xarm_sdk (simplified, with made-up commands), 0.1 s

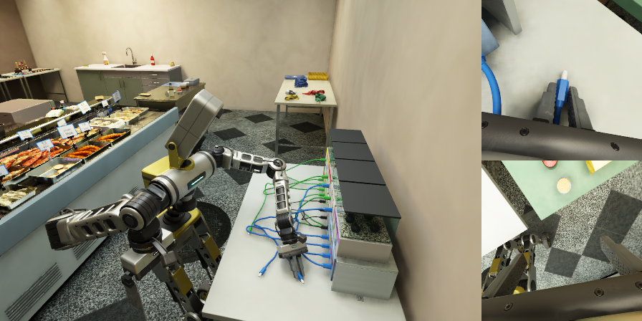R 350 -460 361, 0 0 -100, 0 -100 0, 110. L 562 25 16, 50 -45 -74, -66 -75 0, 18. Base. Camera 760 -750 911, -45 77 -45, 87 50 -2
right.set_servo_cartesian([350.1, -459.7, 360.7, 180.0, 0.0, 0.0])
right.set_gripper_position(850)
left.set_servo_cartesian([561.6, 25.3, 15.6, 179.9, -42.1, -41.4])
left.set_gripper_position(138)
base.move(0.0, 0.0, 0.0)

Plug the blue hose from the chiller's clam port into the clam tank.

right.set_servo_cartesian([350.6, -459.9, 360.4, 180.0, 0.0, 0.0])
left.set_servo_cartesian([561.6, 24.6, 14.6, 179.6, -42.0, -41.3])
left.set_gripper_position(2)
base.move(0.2, 0.0, 0.0)
